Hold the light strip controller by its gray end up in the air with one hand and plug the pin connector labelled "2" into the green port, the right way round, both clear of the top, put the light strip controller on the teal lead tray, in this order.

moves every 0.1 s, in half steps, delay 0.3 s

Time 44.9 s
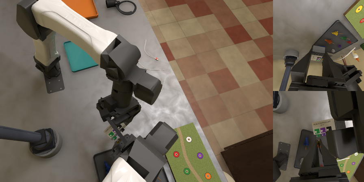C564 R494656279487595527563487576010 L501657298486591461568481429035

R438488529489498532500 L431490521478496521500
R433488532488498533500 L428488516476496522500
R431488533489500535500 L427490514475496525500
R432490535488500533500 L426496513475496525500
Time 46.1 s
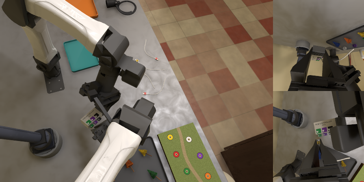C564 R474656289457589513558516580010 L480662308464578448576492436035

L489488497
hold
hold
R502496511501502502500 L496490493490502499500
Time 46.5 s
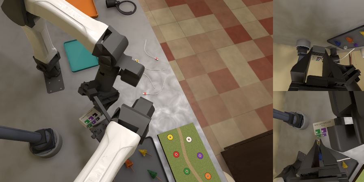C564 R473656289456589514559517579010 L479662308463576447576492436035

R503498505497504499500 L501490490489504497500
R507500503496506498500 L502490487488506496500
R509504504495506496500 L503490489488506496500
R511504503 L503490489488506496500
hold
R508504502497502495500
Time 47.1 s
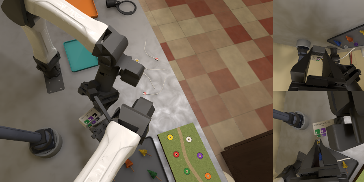C564 R473656289456589514560517578010 L479662308463576447575491435035

hold
hold
hold
hold
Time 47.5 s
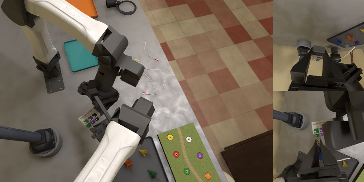C564 R474656289457589513561518577010 L479662307463576446574489433035

R498496504498502501500 L503494493495500499500
R491492505500502504500 L504496495497498499500
R489490505500504507500
L506496494
R486490508 L509494492495498496500
R486488508502502508500 L514492489492498495500
R483486510505500509500 L523490484490498492500
R481484514506500510500 L532486476485498488500
